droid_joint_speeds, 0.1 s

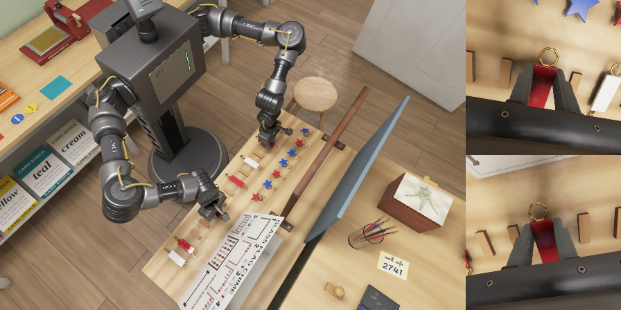R joints 102 37 -122 107 -60 -5 -24, 532 -281 45, 14 1 -99, 3 -100 -1, 27. L joints 100 12 -118 101 -63 -4 -4, 533 109 45, 16 0 -99, -1 -100 0, 27. Torso joints 675. Base. Camera 767 -461 1143, -28 35 -90, 80 59 -2

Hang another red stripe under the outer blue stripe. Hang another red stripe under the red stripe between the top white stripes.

[0.21, -0.19, 0.17, 0.27, 0.02, -0.40, 0.26, 0.81, 0.35, 0.20, -0.11, 0.37, 0.06, -0.51, 0.06, 0.81, -0.003, 0.000, 0.000, 0.00]
